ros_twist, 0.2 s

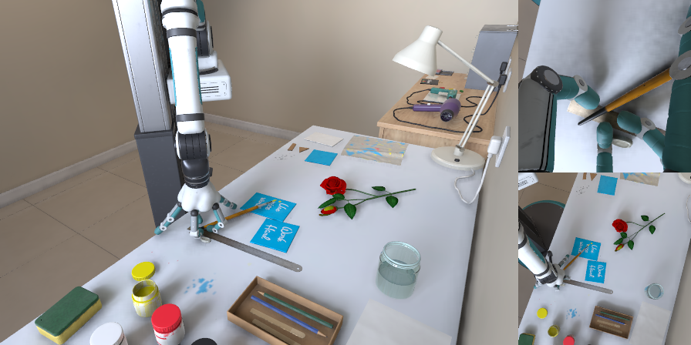R 24 -457 2, -2 7 -100, 31 -95 -7, 28, tips 0 -22 131, 108 -35 133, 13 18 132, -13 18 132, -108 -35 133. Camera 55 -1165 544, 15 86 -48, 98 -19 -3

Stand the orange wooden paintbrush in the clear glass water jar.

twist: {linear: {x: 0.002, y: 0.003, z: -0.021}, angular: {x: 0.00, y: 0.00, z: 0.00}}
gripper: {position: 0.027}
thumb: {thumb_x: 0.000, thumb_y: -0.010, thumb_z: 0.015}
index: {index_x: 0.010, index_y: -0.005, index_z: -0.010}
middle: {middle_x: 0.010, middle_y: 0.009, middle_z: 0.010}
ring: {ring_x: -0.004, ring_y: 0.009, ring_z: 0.010}
little: {little_x: -0.010, little_y: -0.005, little_z: -0.010}
